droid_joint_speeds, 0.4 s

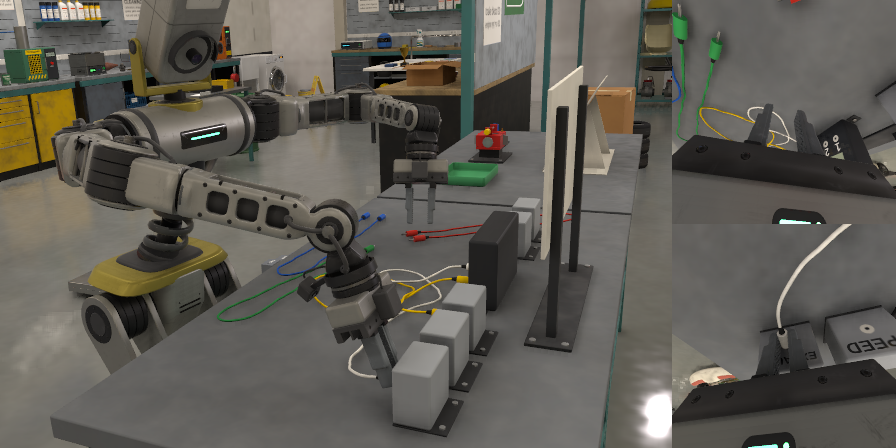R joints 95 29 -111 58 97 -57 19, 650 -224 48, 34 7 -94, -19 98 0, 12. L joints 85 80 -86 113 100 -73 -36, 403 309 88, 14 -31 -94, 91 40 0, 31. Torso joints 390. Base. Camera 1069 -900 491, -57 77 -29, 81 58 -4

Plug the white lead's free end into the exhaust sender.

[-0.01, 0.00, 0.00, 0.00, 0.00, 0.01, 0.00, 0.78, -0.03, 0.04, 0.02, -0.11, 0.12, -0.09, -0.46, 0.72, 0.000, -0.001, 0.000, -0.002]
